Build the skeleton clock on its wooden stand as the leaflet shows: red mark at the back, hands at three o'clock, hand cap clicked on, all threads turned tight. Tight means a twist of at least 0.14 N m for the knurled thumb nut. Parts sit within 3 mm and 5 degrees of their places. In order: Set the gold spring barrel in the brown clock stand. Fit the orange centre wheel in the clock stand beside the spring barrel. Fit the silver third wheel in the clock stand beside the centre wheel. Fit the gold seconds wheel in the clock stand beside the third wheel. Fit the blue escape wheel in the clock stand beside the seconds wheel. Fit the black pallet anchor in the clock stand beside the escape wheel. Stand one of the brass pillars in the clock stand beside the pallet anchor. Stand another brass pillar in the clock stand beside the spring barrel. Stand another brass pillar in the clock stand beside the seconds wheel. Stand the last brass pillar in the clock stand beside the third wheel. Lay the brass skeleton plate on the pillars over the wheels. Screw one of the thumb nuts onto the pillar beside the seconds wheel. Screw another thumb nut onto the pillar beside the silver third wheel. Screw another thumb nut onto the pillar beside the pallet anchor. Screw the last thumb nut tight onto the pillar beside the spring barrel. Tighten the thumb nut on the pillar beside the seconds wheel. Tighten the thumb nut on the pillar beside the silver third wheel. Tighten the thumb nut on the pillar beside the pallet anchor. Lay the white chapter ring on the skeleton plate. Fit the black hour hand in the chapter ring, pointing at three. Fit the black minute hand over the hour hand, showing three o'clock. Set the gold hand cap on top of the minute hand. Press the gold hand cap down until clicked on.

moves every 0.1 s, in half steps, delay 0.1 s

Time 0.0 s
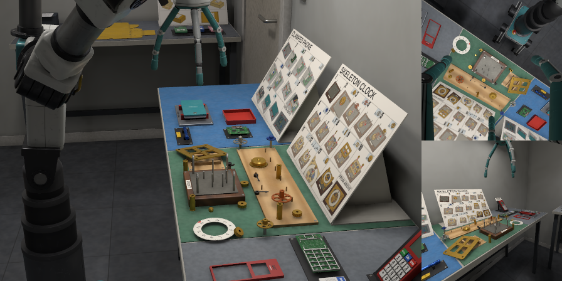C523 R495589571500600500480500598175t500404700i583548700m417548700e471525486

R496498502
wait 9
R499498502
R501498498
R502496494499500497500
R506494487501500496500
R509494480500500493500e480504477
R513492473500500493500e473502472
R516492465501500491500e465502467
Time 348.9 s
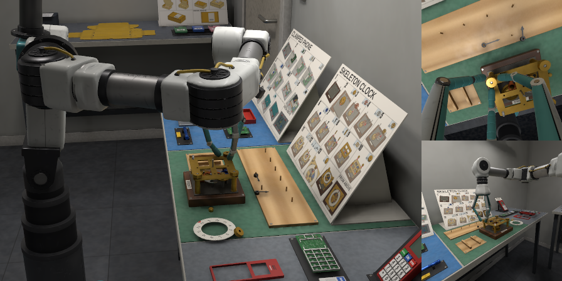C523 R516651592500600500453500412028t500480699i517510699m482510700e507583504

R497498501500336500500
R497498501500338500500e498500496
R499498502500338500500
R499498502500336500500
R499498502500336500500
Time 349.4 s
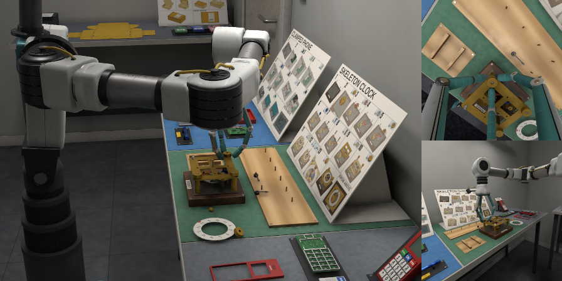C523 R516651592500600500556500417028t500480699i517510699m482510700e507584504

R497498501500336500500
R499498502500336500500
R496498502500336500500e499500494
R496498502500336500500
R496498502500336500500
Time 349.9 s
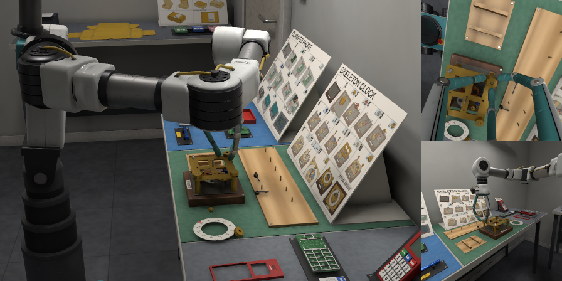C523 R516651592500600500599500511028t500480699i517510699m482510700e507584504

R499498502500336500500
R499498502500344500500
R499498502500384500500
hold
R497498501500470500500
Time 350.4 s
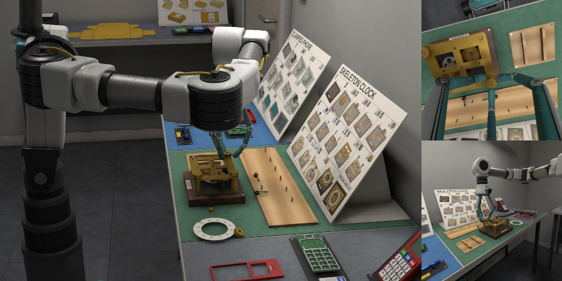C523 R516651592500600500547500588028t500480699i517510699m482510700e507585504

hold
hold
hold
hold
R498498503500504500500t500502500i498499500m503499500
R499498502500510500500t500504500i496498500m505498500
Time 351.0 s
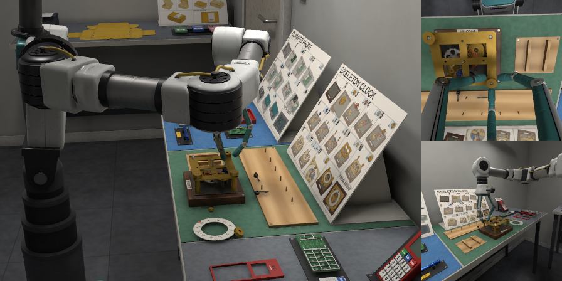C523 R515651592500600500540500592027t500480699i517510699m482510700e507585504

R499498502500530500500t500504500
R497498501500554500500t500504500i496498500m505497500e498494496
R497498501500592500500t500504500i497498500m500499499
R496496502500622500500t500501500i499499500m502498499
R496498502500644500500t500504498i494497498m507494497
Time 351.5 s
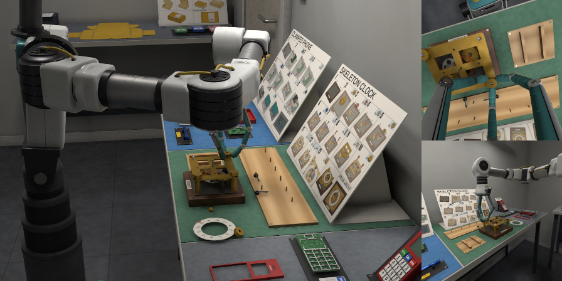C523 R515651592500600500573500568020t500485700i514508700m485509700e507584504

R499498502500656500500t500507497i489495496m512492496
R499498502500660500500t500508497i488495495m513491495
R497498501500662500500i488496496m511490496e498496496
R496496502500662500500
R496496502500662500500t500506499i490498497m508492497
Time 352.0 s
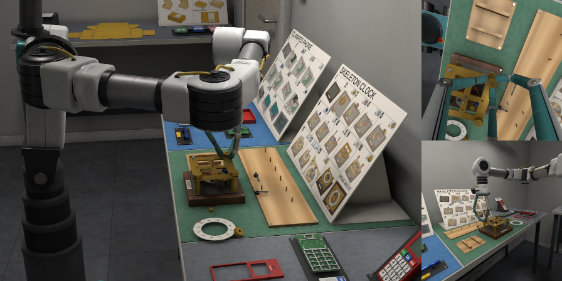C523 R516651592500600500596500471017t500486699i513507699m488509699e507584503

R496496502500662500500t500506498
R497498501500662500500m509491496
R497498501500662500500i489497496e498498496
R497498501500662500500t500507498i487496496m510491496
R496496502500662500500t500508497i486496495m511490495
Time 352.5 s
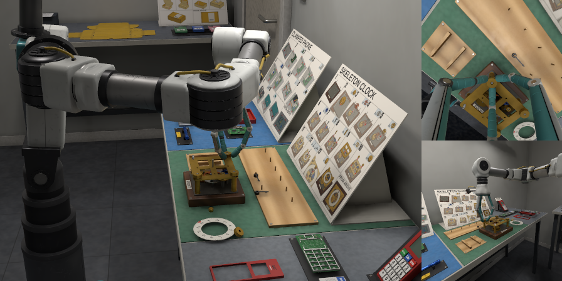C523 R516651592500600501520500402017t500485699i513507699m488508699e507584503

R496496502500662500500t500509497i485495495m513490495
R496496502500662500500e499496497
R496496502500662500500
R496496502500662500500m512490495
R496496502499662502500
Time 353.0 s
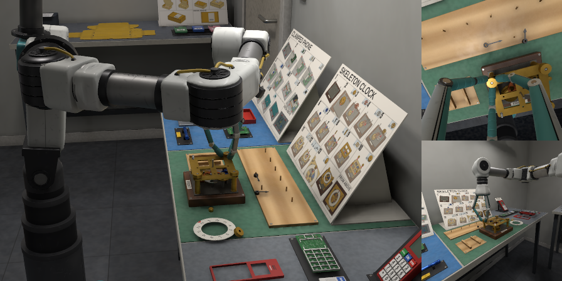C523 R516651592500600500424500436016t500486699i513507699m488508699e507583503

R496496502499662502500
R496496502500662500500e498496496
R496496502500662500500
R496496502500662500500
R496496502500662500500
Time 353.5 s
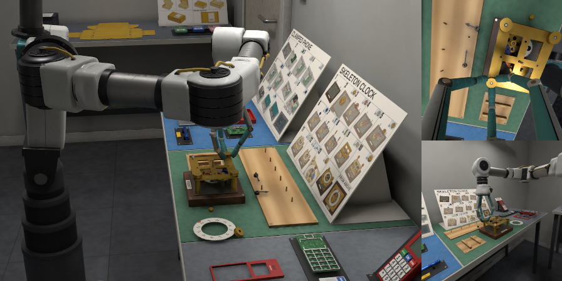C523 R516651591500600500407500536016t500485699i512507699m487507699e507583503

R498496503500662500500
R498496503500662500500e498496496
R498496503500654500500
R497496501500614500500
R497496501500568500500
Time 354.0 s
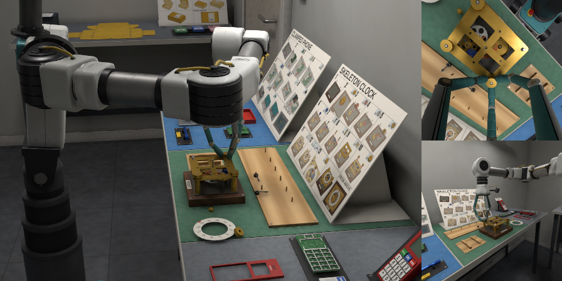C523 R516651592500600500482500598016t500485699i512507699m487507700e507582504

Ri486496495m514492495
hold
hold
hold
R498496503500480500500t500507498i490496496m511493496
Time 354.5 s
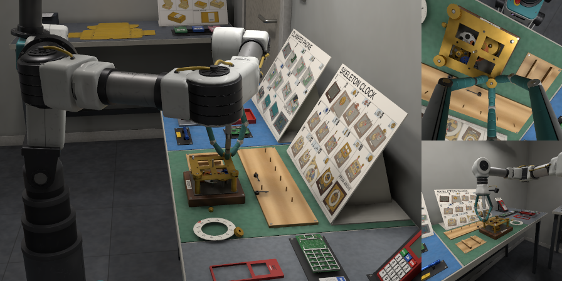C523 R516651591500600500495500600017t500485699i512508699m487508700e507582503

R498496503500456500500t500502500i496499499m504498499
R498496503500418500500t500499500i501500500m499500500
R499496502500386500500t500499500i501501500m499501500
R497498501500362500500t500499500i502501500m499502500e499500497
R497498501500352500500t500498500i502501500m499502500
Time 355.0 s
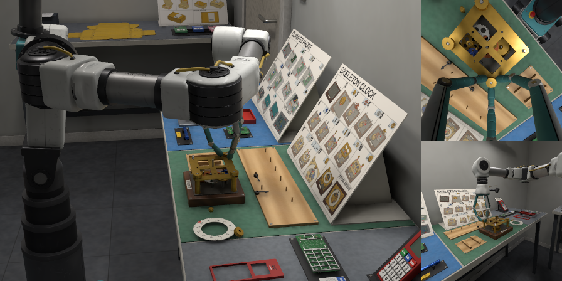C523 R516651592500600500445499584021t500483699i513509699m485508700e507583504

R497498501498346499500i502501500m498502500
R499498502501344498500
R496498502501344498500i502501500m498501500
R497498501500344500500t500499500i502500500
R497498501498344499500e498500496
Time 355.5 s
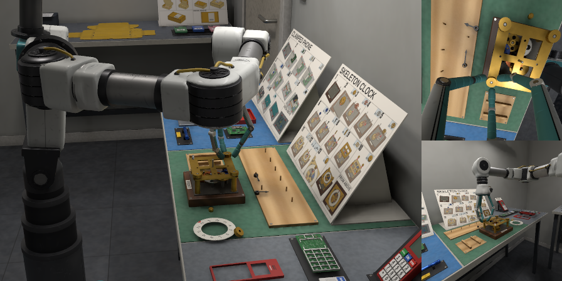C523 R515651592500600501400500497026t500481699i516510699m482510700e507583503

R499498502498344499500i501500500m500500499
R496498502500344500500
R496498502500344500500
R497498501500344500500
R499498502501344498500
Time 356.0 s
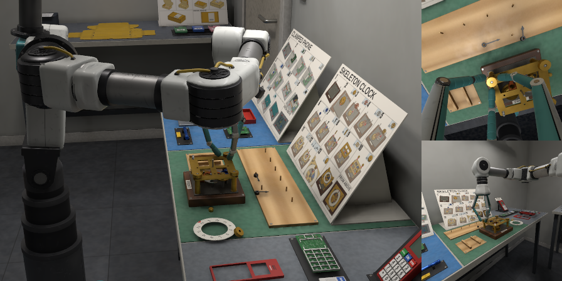C523 R515651592500600500452500412027t500480699i517510699m483510699e507584504

R499498502501344498500e497500493
R499498502500344500500
R499498502500344500500
R497498501500344500500
R497498501500344500500
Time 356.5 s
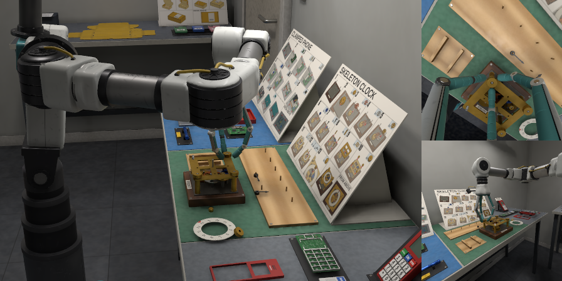C523 R516651592500600500551500414027t500480699i517510699m483510699e507584504

R497498501500344500500
R498496503500344500500e499500497
R498498503500344500500
R499498502500344500500
R499498502500352500500
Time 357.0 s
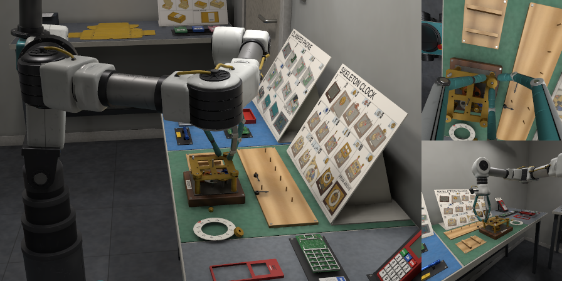C523 R515651592500600500600500500027t500480699i517510699m483510699e507584504

R497498501500390500500
R497498501500434500500
hold
hold
hold
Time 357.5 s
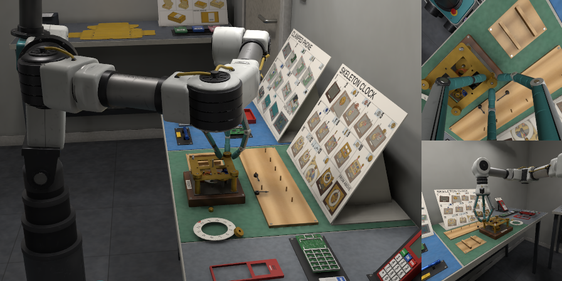C523 R515651591500600500589500546027t500480699i517510699m483510699e507585504

hold
R498498503500504500500t500502500i498498500m502499500
R498498503500512500500t500504500i496497500m504498500
R498498503500530500500t500504500
R497496501500554500500t500504500i496498500m504498500
R497496501500588500500t500504500i496498500m499500500e497494493
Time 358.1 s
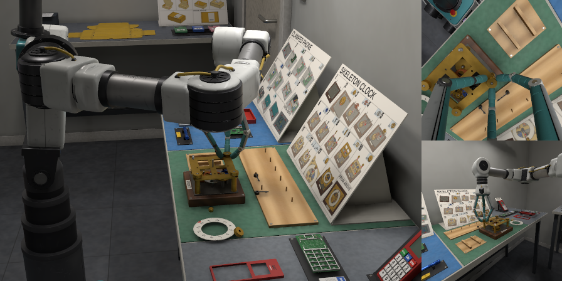C523 R516651592499600500592500539021t500484699i514508700m485509700e507585504

R497498501500618500500t500501499i497499499m502497499
R499498502500638500500t500504498i491496496m508494497
R499498502500648500500t500506497i488495495m510494496
R497498501500652500500t500506498
R497496501498654499500i489497496m508495497
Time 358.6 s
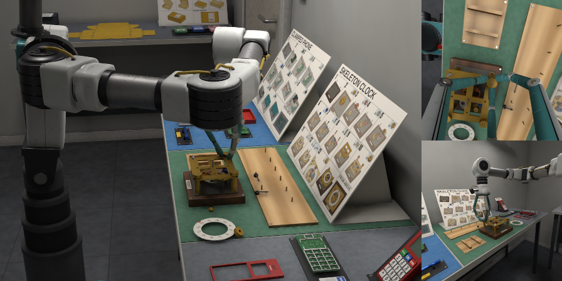C523 R516651592499600501592501461017t500486698i514506699m486508699e507584503

R497496501498654499500e499496494
R497496501500654500500t500506498i487497496
R497496501500654500500t500507498i486496496m509494497
R497496501500654500500t500508498i485495495m511493496
R497496501500654500500t500509498i484495495m512493496e498496496
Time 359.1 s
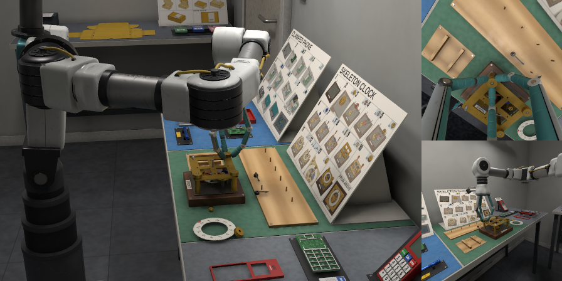C523 R516651592500600501515501401017t500486698i514506699m487508699e507584503

R496498502500654500500t500509497
R494496501500654500500
R494498501499654502500i484495494
R494496501499654502500
R494496501499654502500e499496497
